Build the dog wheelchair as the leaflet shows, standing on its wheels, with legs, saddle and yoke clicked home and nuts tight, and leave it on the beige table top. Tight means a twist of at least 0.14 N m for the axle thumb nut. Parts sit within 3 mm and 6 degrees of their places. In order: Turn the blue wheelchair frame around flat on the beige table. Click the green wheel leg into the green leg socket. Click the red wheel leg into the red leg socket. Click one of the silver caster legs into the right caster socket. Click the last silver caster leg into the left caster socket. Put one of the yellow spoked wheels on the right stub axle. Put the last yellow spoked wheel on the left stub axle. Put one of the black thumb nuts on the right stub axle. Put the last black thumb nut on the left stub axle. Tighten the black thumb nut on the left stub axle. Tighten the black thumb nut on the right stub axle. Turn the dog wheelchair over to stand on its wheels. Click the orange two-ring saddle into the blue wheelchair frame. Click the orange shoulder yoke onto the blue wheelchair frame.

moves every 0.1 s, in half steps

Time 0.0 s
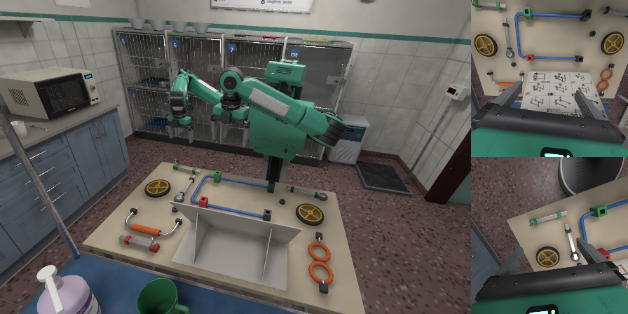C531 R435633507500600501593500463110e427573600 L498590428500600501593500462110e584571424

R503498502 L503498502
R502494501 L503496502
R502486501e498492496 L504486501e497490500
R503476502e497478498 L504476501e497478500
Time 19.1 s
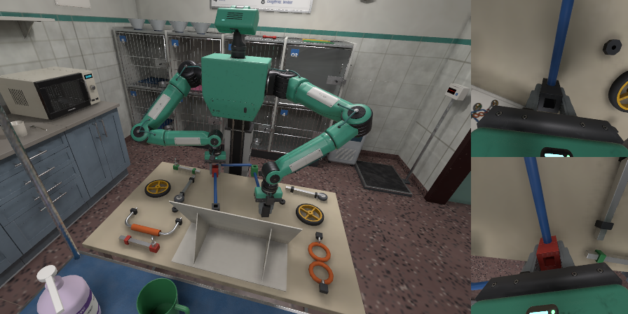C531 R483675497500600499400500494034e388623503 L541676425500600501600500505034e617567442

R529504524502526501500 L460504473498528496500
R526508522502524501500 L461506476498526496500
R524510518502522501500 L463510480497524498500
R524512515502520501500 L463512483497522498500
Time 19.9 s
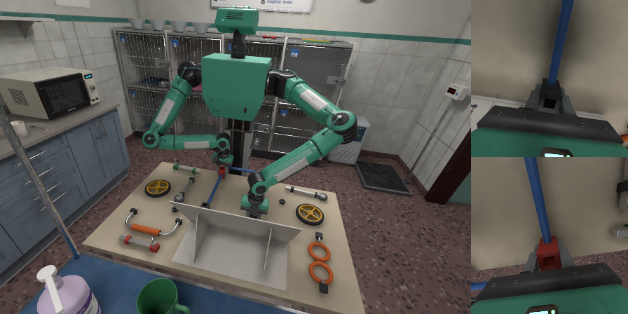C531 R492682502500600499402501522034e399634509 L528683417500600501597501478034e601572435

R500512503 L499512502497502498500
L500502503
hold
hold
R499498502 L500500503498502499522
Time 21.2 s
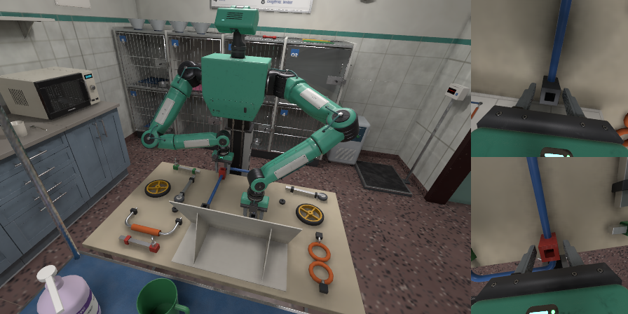C531 R492676502501600500402501522056e399632506 L528678417501600500597499477056e601569434

R497440500e497456443 L499442504500498500500
R487436498501500498500e481452451 L490442513500490500500
R469432495502500494500e459452475 L477442525499482502500
R440444490505500486500e418448514 L457460548496474505500
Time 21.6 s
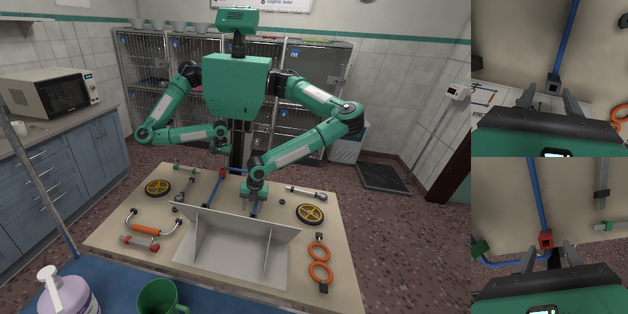C531 R489664501503600500402503522056e395623497 L526667419500600499599500484056e603563435

R416460485509500482500 L439482569495470506500
R403474483508500479500e371440586 L429500579496470509500
R402482482507500478500e377436605 L428508581496470509503
R402486482508502479500 L434514583496470509500
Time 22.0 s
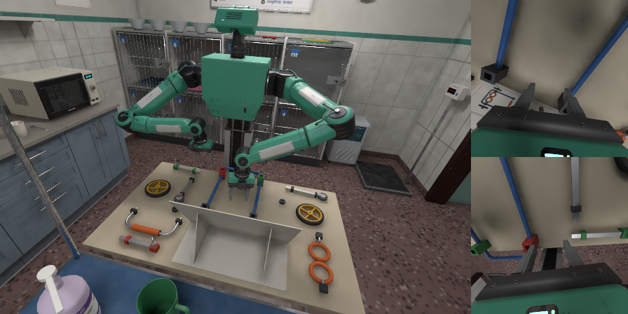C531 R467658497520598507404518522056e369610513 L510666437495600495599506509059e596567432

R402488482508502479500 L435516581496470509494
R400486480506500482500 L436514582497470510500
R400484480505500486500 L435512584499468512500
R399480482502500497500 L437510585500466510500
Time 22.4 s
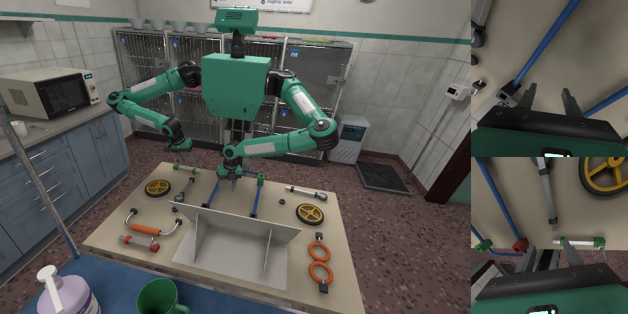C531 R445655492531594512407527524056e352593534 L496670455489599491594513532053e585578431

R399478485497500508500 L438506583501466508500
R411476489492500521500 L439502582502466507500e425552507
R426474492487500530500 L439498582504464505497
R436470492487500535500 L438494581506464502500
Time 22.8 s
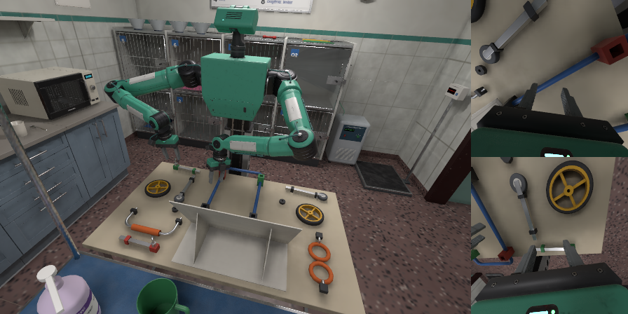C531 R426650489515599505403514522056e346582544 L482670472488599491582515555050e569590432

R440468493489500532500 L438492581507464500500
R440470493492500524500 L436490579506466499500
R448476493496500515500 L432488579507468498500
R468486496498500506500 L428486576507468498500
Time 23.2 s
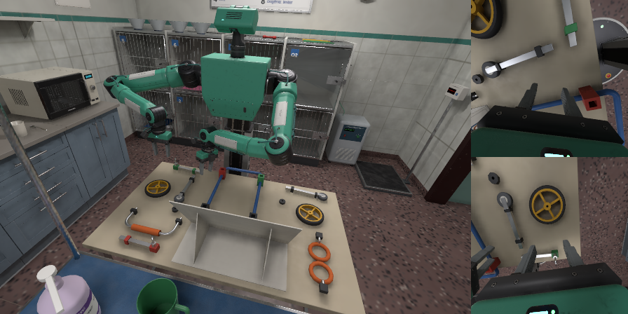C531 R414644488500600500402500522056e345577548 L467668489492599493566510575050e549601438

L428486576508470496500
L428488574508470496500
L428492571506470495500
L429502569506468495500
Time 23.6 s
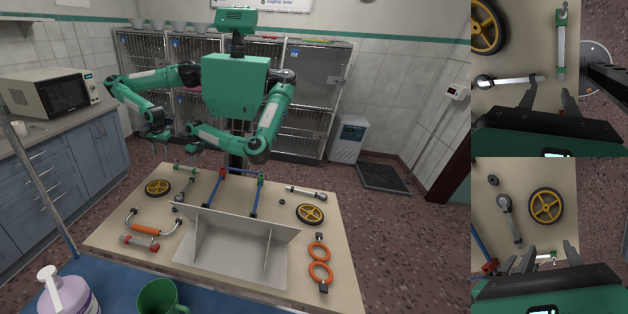C531 R414644487500600500402500522056e345576549 L451666504498600498547503588050e529609449

L432514564505468496500
L451528546504472498500
L474538525500480500500
L491526508500490500500
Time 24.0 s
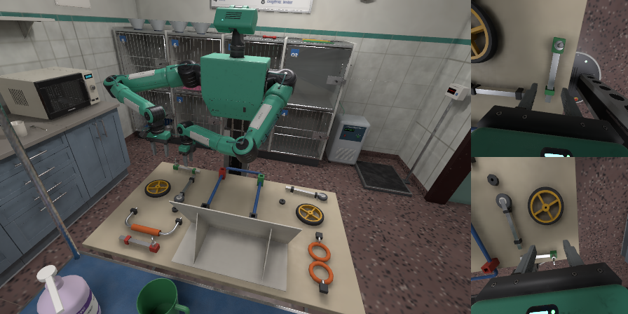C531 R414644488500600500402500522056e345576549 L441673513501600499530501595050e518615459

L500508503502496501500
hold
L502498501499500502500
L502498501
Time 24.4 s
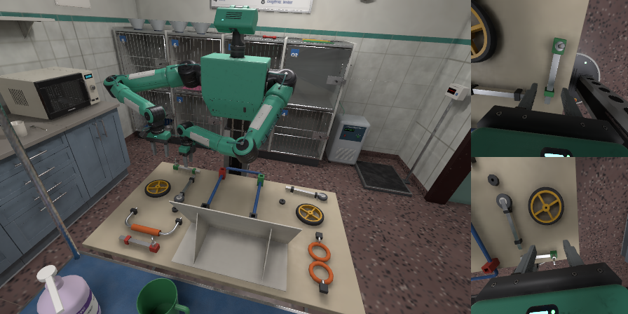C531 R414644487500600500402500522056e345576549 L441673513500600500529500596050e518615460

L503502502
L508516503502500501500
L512532504
L512542504
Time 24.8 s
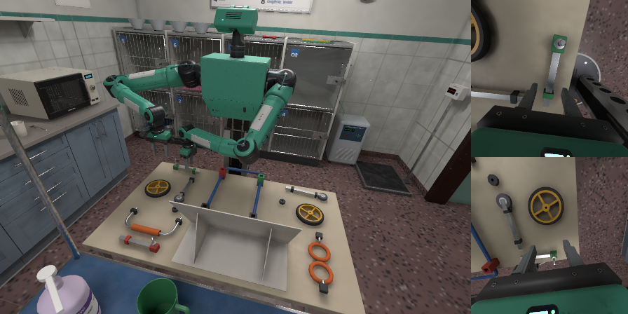C531 R414644487500600500402500522056e345576549 L442678513500600500529500596050e519617460

L505542504
L502534501500500500500
L502526501
L503518502
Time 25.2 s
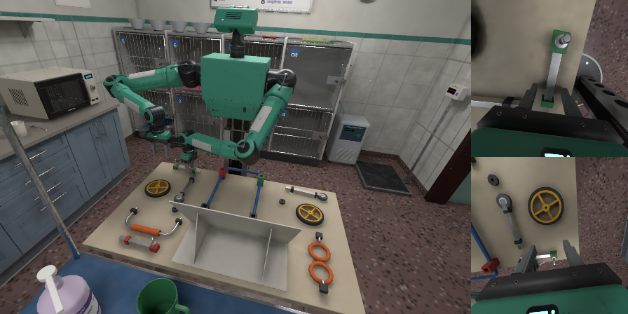C531 R414644487500600500402500522056e345576549 L443685513500600500529500596050e520619462

L502512501
hold
L502500501
L503498502500500500460
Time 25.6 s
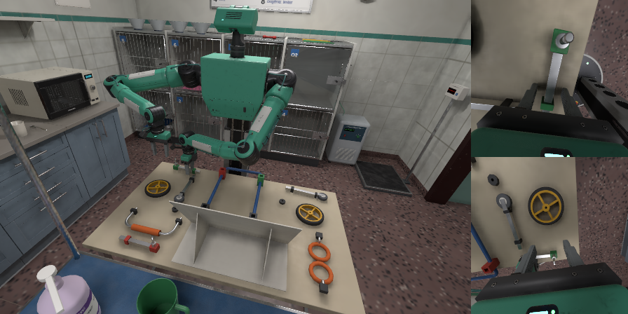C531 R414644487500600500402500522056e345576549 L442686513500600500529500596050e520620463

L503498502500500500460
L502498501500500500460
L502498501500500500478
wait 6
L504498501
